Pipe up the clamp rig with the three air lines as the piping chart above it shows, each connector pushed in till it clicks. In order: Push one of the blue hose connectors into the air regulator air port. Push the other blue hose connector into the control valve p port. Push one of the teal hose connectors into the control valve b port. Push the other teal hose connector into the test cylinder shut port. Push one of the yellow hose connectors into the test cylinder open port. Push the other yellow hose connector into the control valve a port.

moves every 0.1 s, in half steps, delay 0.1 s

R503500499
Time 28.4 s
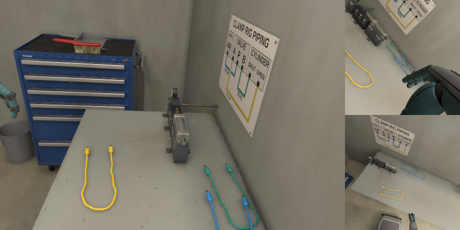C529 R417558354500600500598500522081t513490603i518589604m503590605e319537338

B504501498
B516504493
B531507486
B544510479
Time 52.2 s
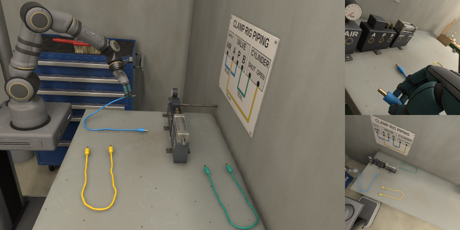C529 R458618508520598501532494406009t513528604i520550605m505549606e383539486

R566518492499534502500t501513496i499494498m499494497
R579520488500518500500m499493497
R582520487500512500500
R580520486501510498500
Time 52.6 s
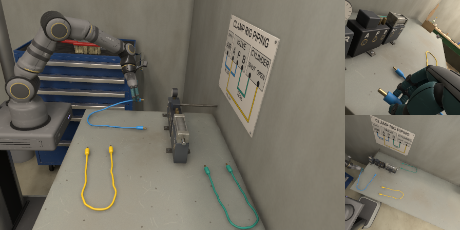C529 R467620508518598497513494401009t513528604i520550605m505549605e397546490

R577518487500510500500
R563514488501508498500
R546512491498506499500
R526506494
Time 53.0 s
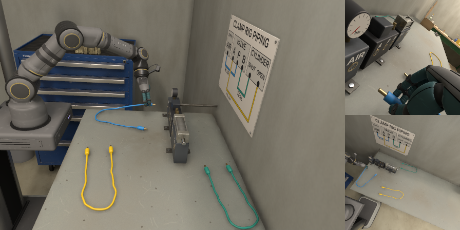C529 R482624506518598495507494400009t513528604i520550605m504549605e406554492

hold
R504500497501500498500
hold
hold
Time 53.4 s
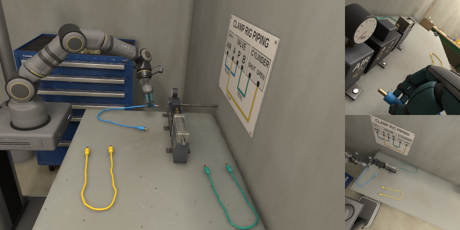C529 R484625505518598495506493400009t513528604i520550605m504549605e409557493

hold
R515498501
R531498501500498500500
R545498501
R547500501500498500500
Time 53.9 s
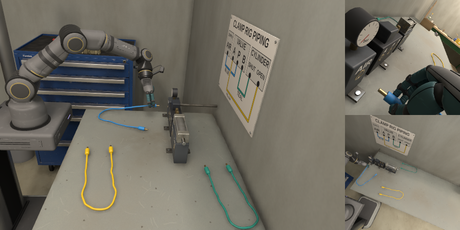C529 R486625506519598495506494400009t513528604i520550605m504549605e410558493

R543500500
R534500500
R525498500
R516498500
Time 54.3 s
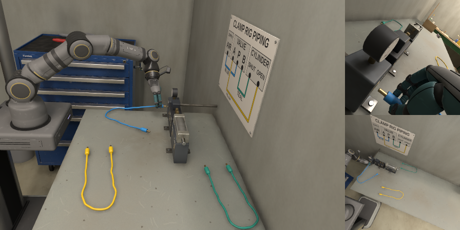C529 R493625506519598495507494400009t513528604i520550605m504549605e414564495

R509498500
hold
hold
Rt500513496
